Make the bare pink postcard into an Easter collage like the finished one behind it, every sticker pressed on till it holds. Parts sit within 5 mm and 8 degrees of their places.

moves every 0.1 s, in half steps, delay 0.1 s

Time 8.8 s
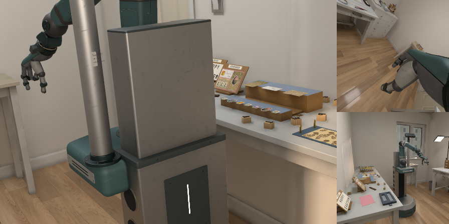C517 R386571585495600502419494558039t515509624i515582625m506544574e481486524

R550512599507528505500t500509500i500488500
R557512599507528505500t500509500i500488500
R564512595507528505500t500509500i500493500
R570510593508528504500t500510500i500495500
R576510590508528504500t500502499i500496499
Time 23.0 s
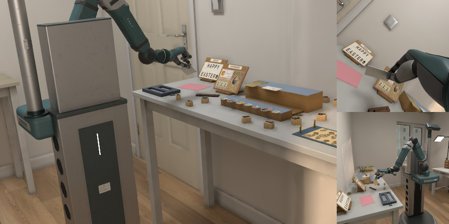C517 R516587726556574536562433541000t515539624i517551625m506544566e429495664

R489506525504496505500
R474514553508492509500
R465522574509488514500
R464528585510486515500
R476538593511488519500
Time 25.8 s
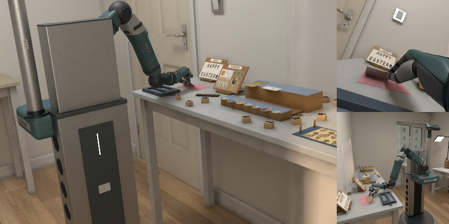C517 R516614760539568563570434527000t515539624i517551625m506544566e448520689

R501502502473500530500
R503504503472500532500
R504506502472500532500
R505506503472500532500
R505506503472500532500
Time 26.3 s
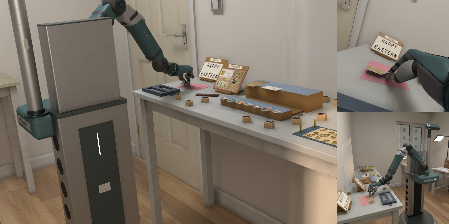C517 R516617760517589543585465540000t515539624i517551625m506544566e443513685

R505508503473500530500
R505510503474500528500
R505510503477500525500
R505508503478500524500
R504510502480502522500
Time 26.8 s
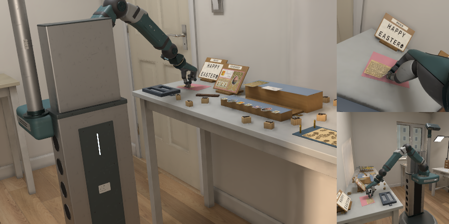C517 R516619760493597522590496544000t515539624i517551625m506544566e445515687

R504510502483502520500
R501512502484500519500t502504499i500496499
R498512501484500519500t501502500i500499500
R493510501484500519500t500499500i500502501
R492508499486502517500t501498500i500504501
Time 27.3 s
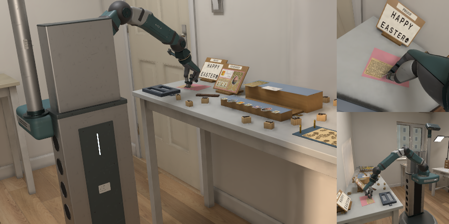C517 R517619761473596505588522542000t515538625i517550625m506544566e449522690

R492508499488502513500t501501499i500501500
R493506498494500508500t500500499i499504500
R493504498t500499500i499507501
R493502498t501490499i498515500m500500504
R493500498t501497499m500500505
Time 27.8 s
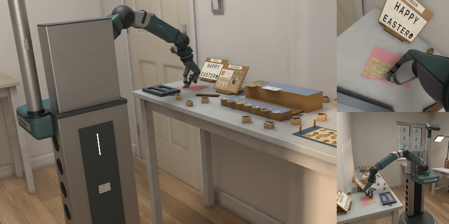C517 R515620760464593497586534539000t514535625i517548625m506544566e450526692

R493500498t501488499i497526499m500500506
Rt501492500i496525500m500499503
R496498498502498499500t502487500i496528500m500500502
R496498498503498497500t502488500i496525502m500500502
R497488497502500499500t501494500i498516503
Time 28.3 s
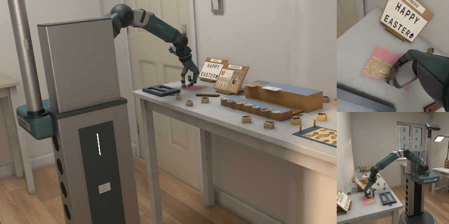C517 R513619760465594497586533539011t515528624i516564620m506543572e449524692

R500484497500498500500t500503501i500501504
R500488500501486492500t499506500i501499503
R497494500505472481500t500507499i502495501m500500498
R496496501505464475500t500506499i501496500m500500497
R496498501502464475500t500501500i500496500m500500501
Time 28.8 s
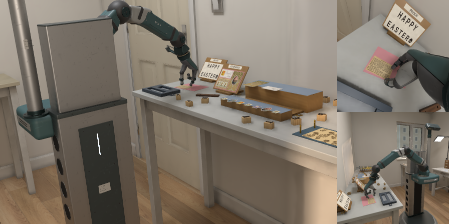C517 R513616759473596496583526549019t515525624i515575625m506544573e447520690

R496500501500472479500t499499501i499497500
R496500501501480483500i499497500
R498500501501488489500i500496501
R500500500499494496500
Rt501504500i501497500m500500499
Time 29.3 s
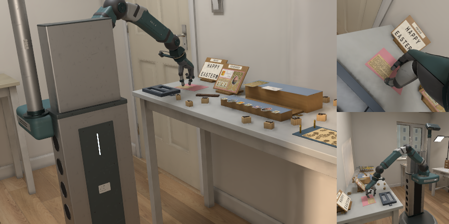C517 R513616760492599493572511568016t515526624i515570625m506543574e444516688

R500500500500500500500t501500500i500498499m499500500
Rt500499500m500500501
Rt500498500m500500501
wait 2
R500502500
R497506500
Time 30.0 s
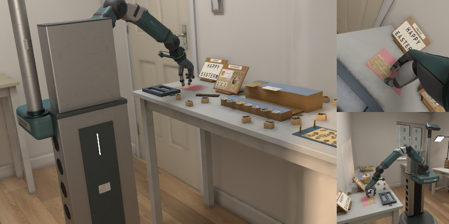C517 R513616760493599493572511569014t515526624i515567625m506543575e444516688

R492506496
R486506493
R489516493
R496526498
R498520501
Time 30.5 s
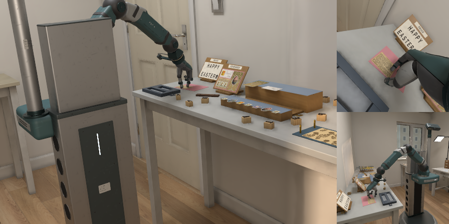C517 R511619759493600493572510569014t515526624i515566625m506543575e443515688

Ri500502501
R496500498
R500488500i500503502
R513488510i500502501
R523494518
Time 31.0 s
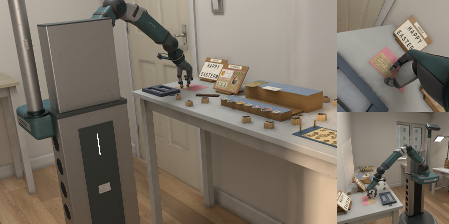C517 R511618759493599493572510569015t515526624i515568626m506543575e443515688

R517514514i500499500
R507528505
R500520500
R497516497
R497502497i499503500
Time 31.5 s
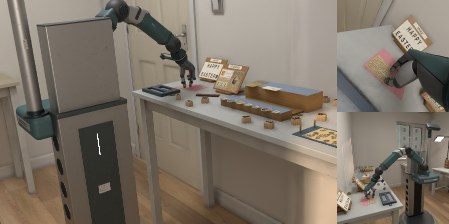C517 R515619762493600494572509569013t515526624i516565625m506543575e445519690

R494488500
R483488517498496501500i499503500
R473496533500492500500i500501500
R481514527
R493526511500498500500i500499500
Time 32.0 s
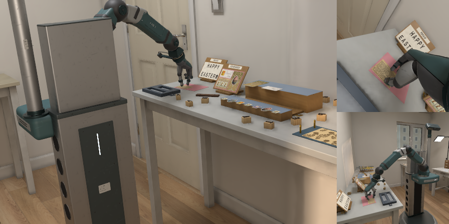C517 R511618766493599493569510571015t515526624i515568625m506543575e444518691

R498520501
R496516498
R496502498i500502501
R494488502
R483486520498496501500i500502501
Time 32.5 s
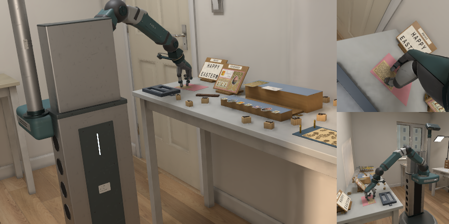C517 R511619767493600493569510572014t515526624i515567625m506543575e444519692

R474494535500492500500
R479516525i500499500
R492528509
R498520501
R497516500i500501500
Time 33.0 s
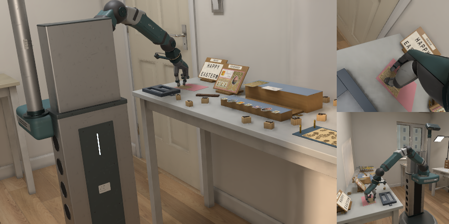C517 R507619772494600494566509574014t515526624i515566625m506543575e443520694

R496502498
R493488495
R485488489i500502501
R476494481498498501500i500501500
R483514486
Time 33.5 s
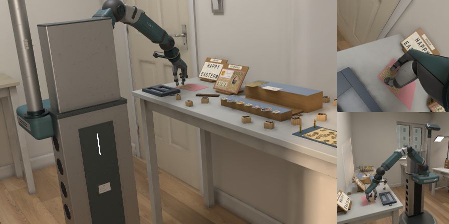C517 R505618771493600493566510574014t515526624i515568625m506543575e441518693

R495526497i500499500
R500522500
R497516497
R497502497
R499488493i500503501
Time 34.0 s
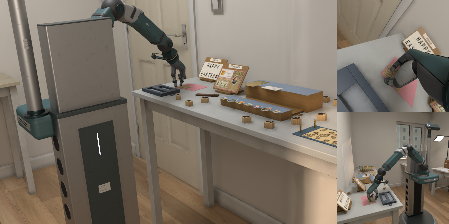C517 R503619769494600493566509575013t515526624i515566625m506543575e441517693

R513488478498504501500
R527496464500508500500
R522514474i499500500
R508526491
R500520497
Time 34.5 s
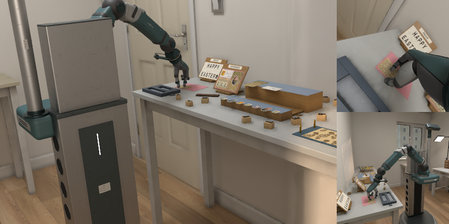C517 R507619764493600493569510572014t515526624i515567625m506543575e442516691

R499516496
R499502496
R493490498
R471488506498496501500i500501500
R450494516500492500500
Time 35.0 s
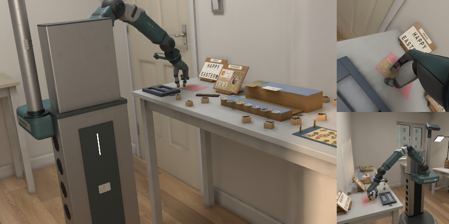C517 R506618764493599493568510573014t515526624i515568626m506543575e441516690

R462514514500494500500
R487526506
R498520501
hold
R497502500
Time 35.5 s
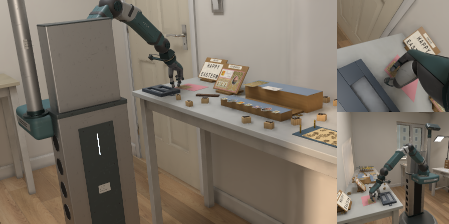C517 R500619767494600494566508575013t515526624i515566625m506543575e439514691

R500488494
R513486478497504503500i500502501
R524494464498508501500i500501500
R521514475i500499500
R509526492i500499500
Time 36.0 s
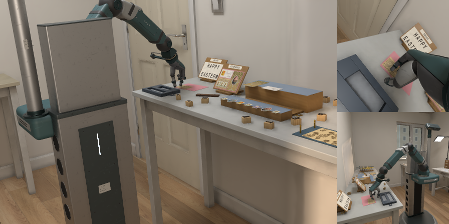C517 R502617762493599492568510573015t515526624i515568626m506543575e439513689

R502520499
R499516496
R499502496
R501488492i499503501
R515488477498504501500
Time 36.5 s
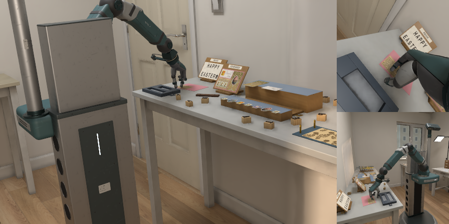C517 R503619761493600493568510572014t515526624i515567625m506543575e440513689

R527496464500508500500
R519514473500506500500i500499500
R508526491
R502520499
R497520497
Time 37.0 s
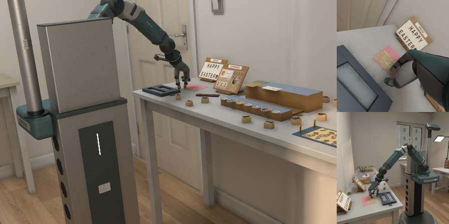C517 R508619756494600494571509570013t515526624i515566625m506543575e441513687

Ri500502500
Ri500503500
hold
Ri500504501
R497514497
R497500497i499504502
R496482495498500501500t500505500i499500501
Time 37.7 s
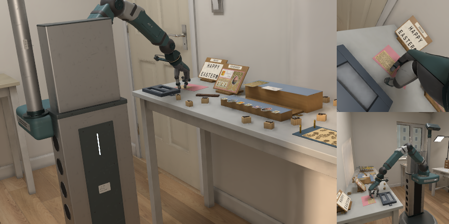C517 R508619756494600494571509570014t515526624i516566625m506543575e442513687

R502466487506502495500i500497500
R506454476516504484500t500502500
R509450461522506476500t500503499i501494499m500500499
R513446447525508471500t500501500i500497500
R517444436527512470500t500504499i500497499
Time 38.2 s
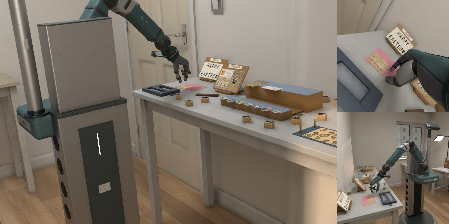C517 R510609750507600506574490567007t516531624i516563625m506543574e437505680

R519444429527512470500t500508498i500493498m500500497
R522444427525514468500t500501500i500499500m500500501
R523448428524514467500t500503499i500496499m500500499
R519458439520512470500t499495501i499505501m500500502
R514468454513508478500i500503501
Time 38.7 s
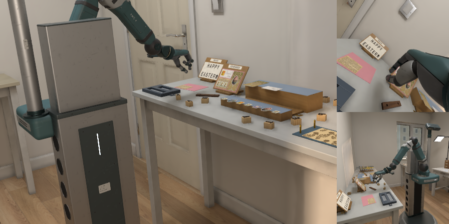C517 R516593732538588527572453551000t516535623i516558624m506543573e429495667

R508484475508504488500
Ri500501501
Rt500500501
R502500499
hold
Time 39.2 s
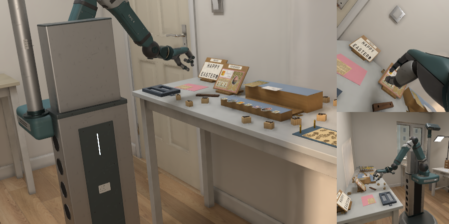C517 R517590728546584530570445546007t515531624i516562626m506543574e428494664

R500500500500500500500
B499500500
B492500500
B482500500
B473500500
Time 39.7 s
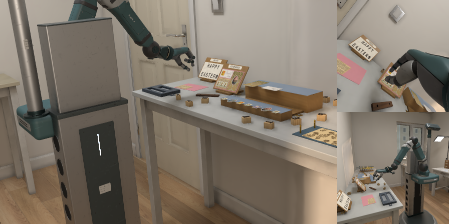C517 R518590726546584530570445546006t515532625i516562626m506543574e428494663

B464500499
B457500499
B450500500
B444500500
B438500500
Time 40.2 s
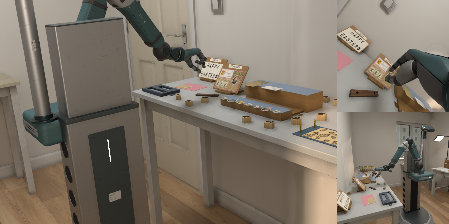C517 R530590709546584530570445546006t515532625i516562626m506543574e440494646

B435500499
B433500499
B432500500
B431500500
B433500500
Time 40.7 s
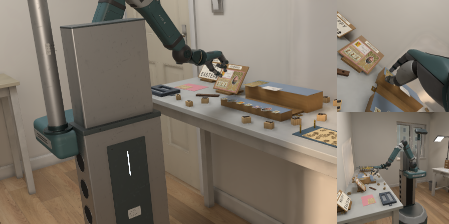C517 R550590679546584530570445546006t515532625i516562626m506543574e460494616

B436500499
B440500499
B445500500
B451500500
B459500500
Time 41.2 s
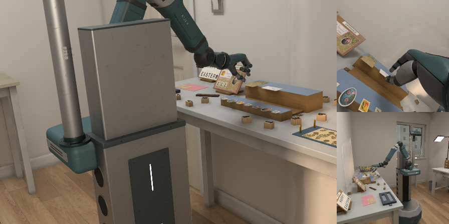C517 R570590648546584530570445546006t515532625i516562626m506543574e479494587

B467500500
B475500500
B484500500
hold
hold
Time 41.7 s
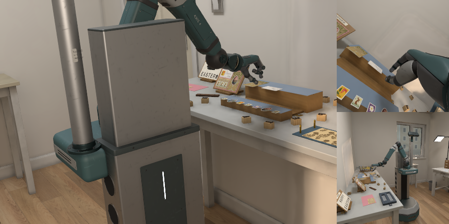C517 R578590636546584530570445546006t515532625i516562626m506543574e488494573

hold
hold
hold
hold
hold
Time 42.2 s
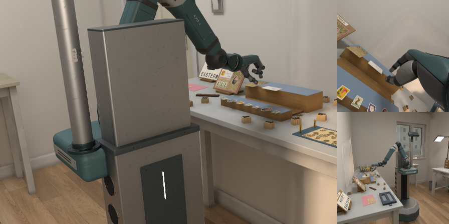C517 R578590636546584530570445546006t515532625i516562626m506543574e488494573

hold
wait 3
R517514514503500495500
R534530531508498488500
R549544545510498484500
R555548550513498481500
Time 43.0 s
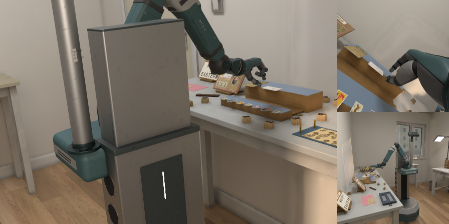C517 R583594641550580533566440544006t515532625i516562626m506543574e493498577

R550542544511498483500
R540536535510498487500
R521524519506500492500
R509518508
R507512505
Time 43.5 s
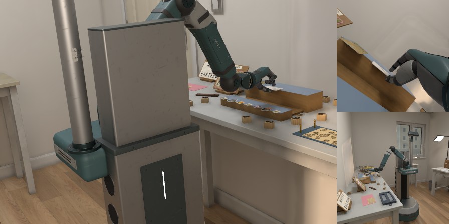C517 R594603650558571540558429540006t515532625i516562626m506543574e508512587

R507508505
R507502505
R507500505
hold
hold
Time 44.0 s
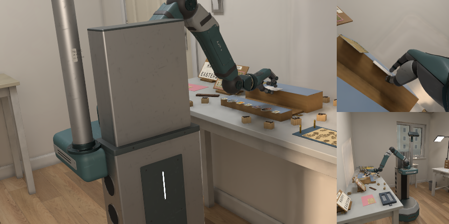C517 R596605652559570540558429540006t515532625i516562626m506543574e510514588

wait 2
R500498500t500506500i500494500
hold
R500498500t500504500i500494500
Rt500501499i501493500
Ri501494500
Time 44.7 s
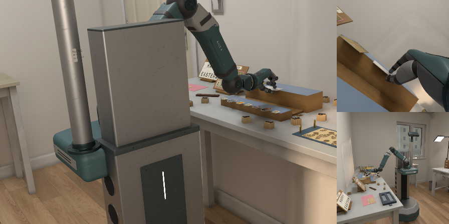C517 R596604652558571540558429540002t515533625i516557626m506543574e510514588

Rt501507498i501496498
Rt501513496i501493496m500500498
R500498500t502520494i502489494m500500497
Rt502523492i503486492m500500497
Ri502489494m500500497
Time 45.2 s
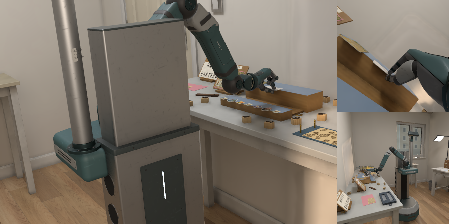C517 R596605652558571540558429540000t515534625i517550625m506543573e510514588

Ri501490495m500500497
Rm500500497
Ri502491496m500500497
Rm500500497
R501496502
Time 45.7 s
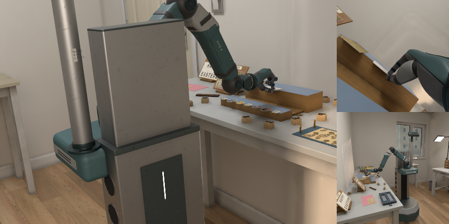C517 R596604652559571540558429540000t515535625i517548623m506543568e510514588

R505496503m500500497
R510496505
R511496507
R512496508t502522492i500493497m500501498
R512498508
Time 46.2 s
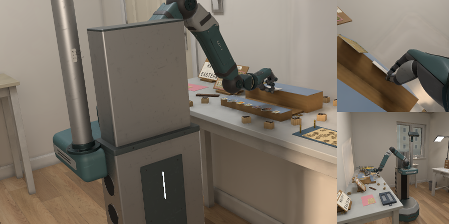C517 R596604652558571540558429540000t515534625i519546623m506543564e510514588

R513498510t503523492i500495498m500501499
R512498508
R505504503i501492496
hold
hold
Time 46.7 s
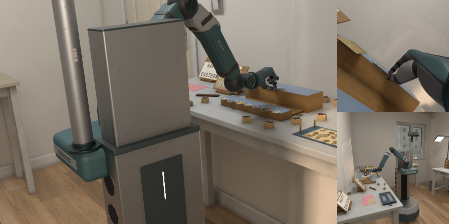C517 R598603653559570540558429540000t515538624i517550624m506545563e510515589

R500498500t503516494i501492497
R500494500t503512496i501496499
R503490500t502509497i500498500
R503488500t502507498i500499500
R504484502t502505499i500500499
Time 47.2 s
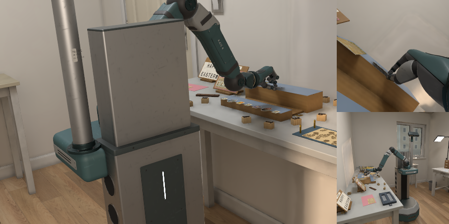C517 R598602653559570540558429540000t515538624i517551624m506545563e510514588

R504482502t502504499i500500499m500500501
R505478503t501503499m500500502
R505476503t501502499i500500501m500499503
R503476503t501501499m500499503
R500472500i500499500m500499503
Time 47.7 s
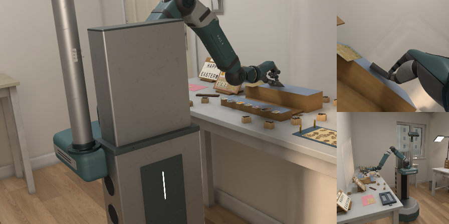C517 R599597654559571540558429540000t515540624i517553625m506544565e508512587

R488464492
R472462479498500501500m500500502
R449472462498500504500
R431488446498502504500t500500501
R424498438498502504500m500500501
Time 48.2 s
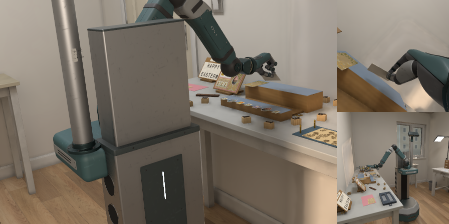C517 R593589649558572539559430540000t516540623i516553625m506544568e501504582

R426500440497502503500
R436500449497500503500t500501500
R451502463498500504500m500500501
R473502481
R492500494498500501500t499502499
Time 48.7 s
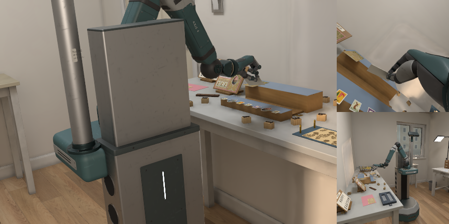C517 R575588635556574537562432541000t515539624i516553625m506544569e490495574

hold
hold
hold
Rt500501500 B504500500
B511500500
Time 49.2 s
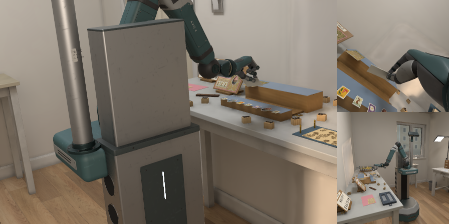C517 R574589634556574537562433541000t515539624i516553625m506544570e489494573

B520500500
B527500500
B534500500
B541500500
B548500500
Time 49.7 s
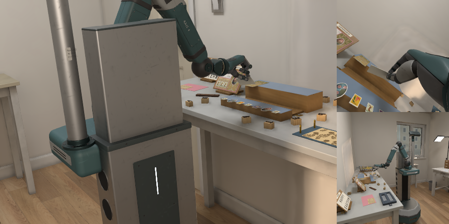C517 R568588644556574537562433541000t515539624i516553625m506544570e482494583

B553500500
B558500501
B562500501
B565500500
B568500500
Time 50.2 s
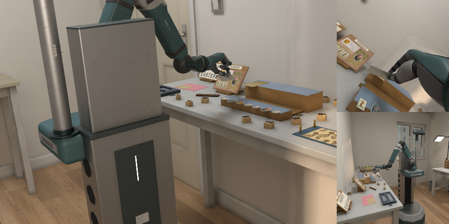C517 R551588669556574537562433541000t515539624i516553625m506544570e466494608

R502500499 B570500500
B570500500
B570500500
B569500500
B567500501
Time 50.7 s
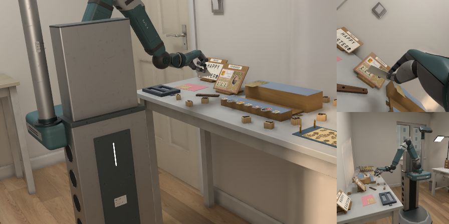C517 R530589701556574537562433541000t515539624i516553625m506544570e444495640

B564500501
B560500500
B555500500
B550500500
B544500500
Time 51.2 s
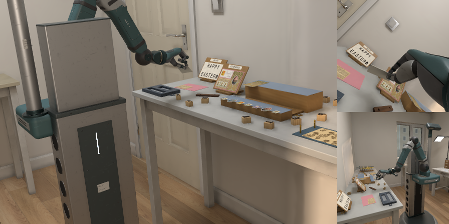C517 R512589728556574537562433541000t515539624i516553625m506544570e426495669

B538500500
B531500500
B523500500
B515500500
hold
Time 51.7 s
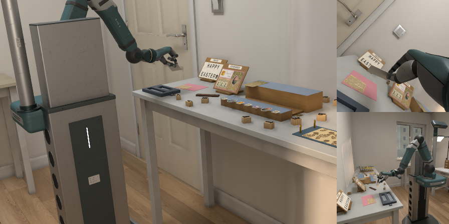C517 R500589745556574537562433541000t515539624i516553625m506544570e415495685

hold
hold
hold
hold
hold
